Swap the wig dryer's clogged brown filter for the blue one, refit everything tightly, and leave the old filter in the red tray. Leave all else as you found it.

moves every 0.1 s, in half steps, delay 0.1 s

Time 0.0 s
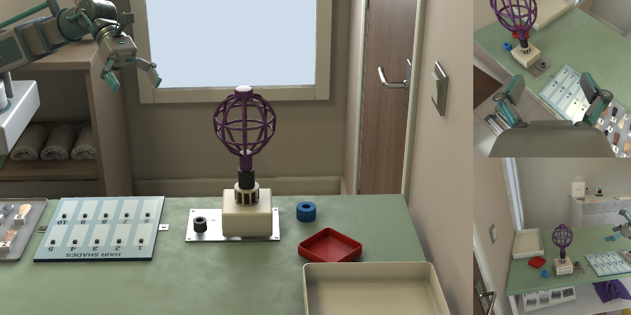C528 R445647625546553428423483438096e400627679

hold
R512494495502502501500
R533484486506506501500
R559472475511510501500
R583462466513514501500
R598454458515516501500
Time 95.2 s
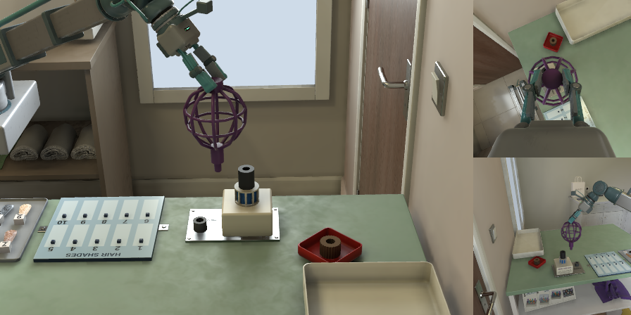C528 R490630592559576473459500409036e439597622

R564510512
R535520508
hold
hold
hold
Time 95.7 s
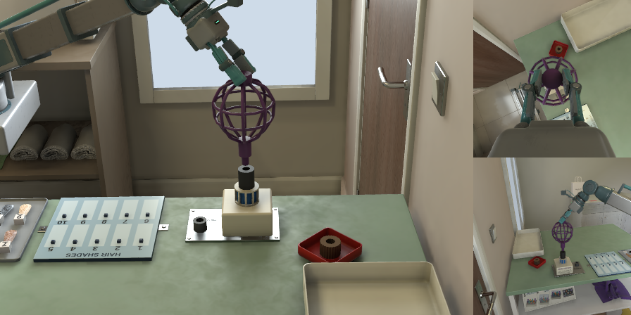C528 R503629594560576473459500409036e451596624

hold
R501508498
R501516498
R501524498
R500524500
R499524502
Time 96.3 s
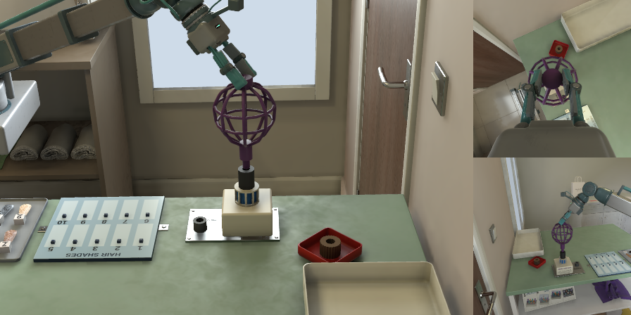C528 R503632594560576473459500409036e451598623

R500526500
R501532498
R504534497
R506538497
R506538497
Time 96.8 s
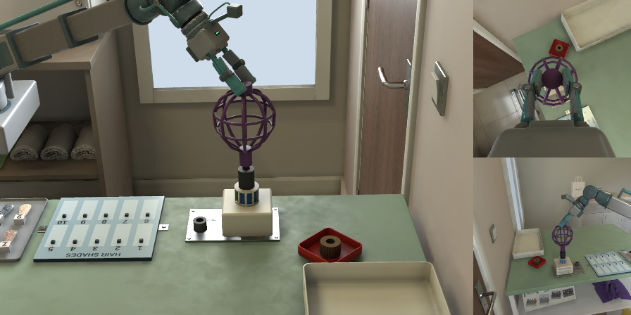C528 R502635594560575473459500409036e451602624

hold
R504522497
R504522497
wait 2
R503512499
R501504498501500503517
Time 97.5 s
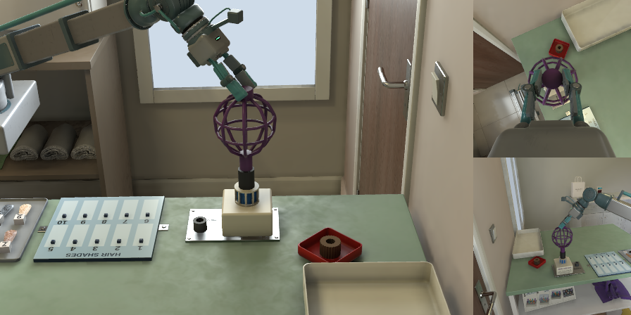C528 R503637594560575473459500409036e451604624

hold
R500502500
hold
hold
hold
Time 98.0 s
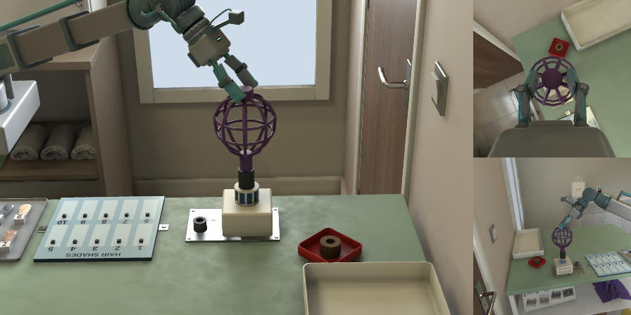C528 R503637594560576473459500409053e451604624

R500498500500500500540
R500480500500500500540
R495458502500500500537
R482432508
R465416515
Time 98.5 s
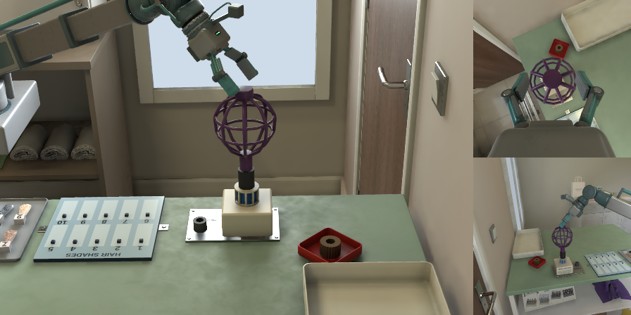C528 R502633594560576473459500409089e451601624

R452406521
R445408525
R451422523
R458438518
R474462511
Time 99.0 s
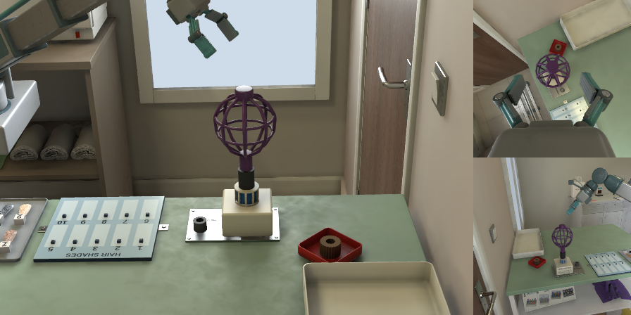C528 R493615598560576473459500409096e443585628

hold
hold
hold
hold
hold
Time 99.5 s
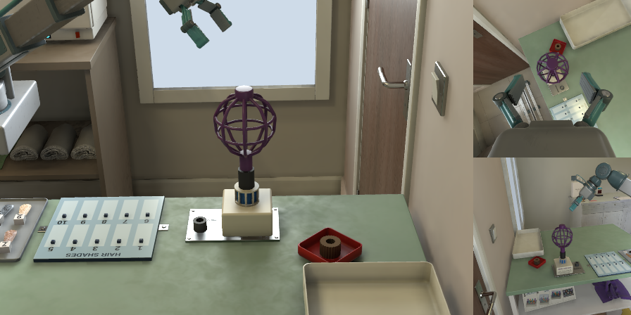C528 R490611599560576473459500409096e440580629

hold
hold
hold
hold
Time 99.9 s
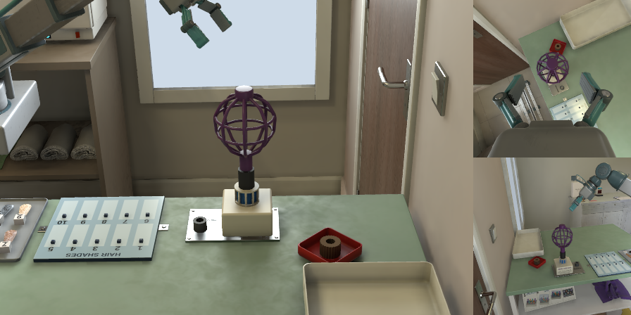C528 R490611599560576473459500409096e440580629

hold
hold
hold
hold
hold
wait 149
done
